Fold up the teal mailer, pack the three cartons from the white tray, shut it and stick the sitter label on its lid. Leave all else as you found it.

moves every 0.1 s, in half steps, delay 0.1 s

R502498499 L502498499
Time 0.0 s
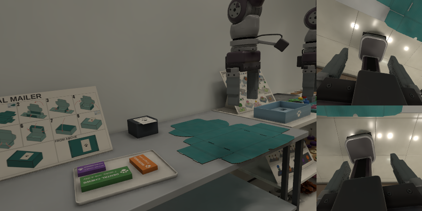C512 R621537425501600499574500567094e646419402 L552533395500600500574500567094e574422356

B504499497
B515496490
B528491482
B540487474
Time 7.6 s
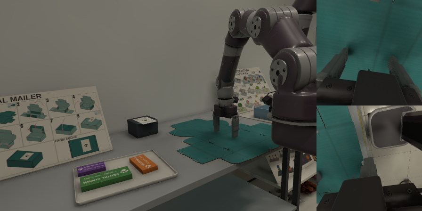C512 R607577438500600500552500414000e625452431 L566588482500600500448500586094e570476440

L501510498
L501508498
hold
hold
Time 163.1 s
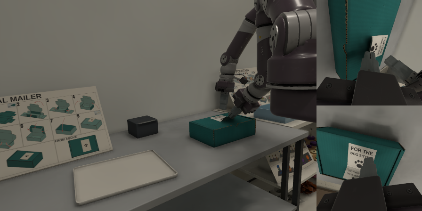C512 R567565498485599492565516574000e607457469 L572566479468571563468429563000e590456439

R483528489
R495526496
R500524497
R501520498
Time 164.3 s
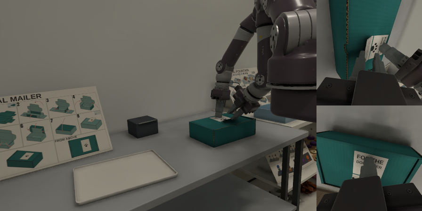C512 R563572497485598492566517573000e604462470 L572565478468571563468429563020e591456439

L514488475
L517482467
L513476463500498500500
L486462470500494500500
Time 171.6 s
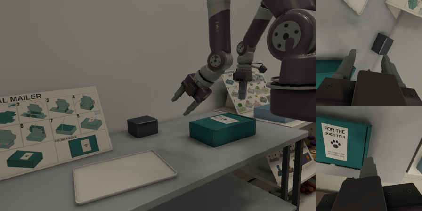C512 R600552503494600498567506574000e628438468 L513546451446571545445429545060e549436418

R619476511505500488500
R574484508
R527494502
hold
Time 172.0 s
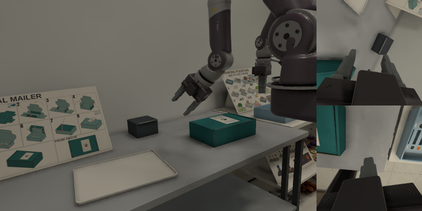C512 R619548505498600500567501574000e636434466 L513546451446571545445429545060e549436418

hold
hold
hold
R503498497500502500540
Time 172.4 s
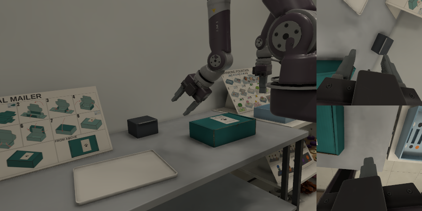C512 R619548505500600500567500574000e636435467 L513546451446571545445429545060e549436418

R501498498500502500540
R501498498500500500540
R501498498500500500520
hold
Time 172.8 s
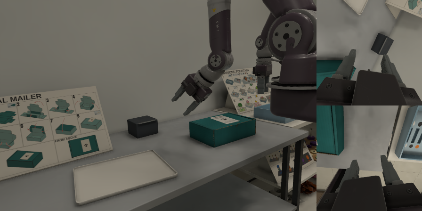C512 R619548505500600500567500574053e636434466 L513546451446571545445429545060e549436418

hold
hold
hold
hold
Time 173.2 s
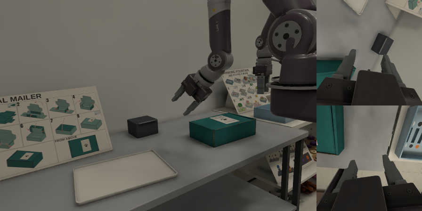C512 R619548505500600500567500574060e636434467 L513546451446571545445429545060e549436418

hold
hold
hold
hold
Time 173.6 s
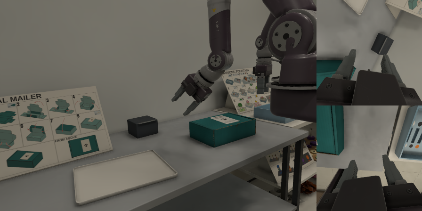C512 R619548505500600500567500574060e636434467 L513546451446571545445429545060e549436418

done
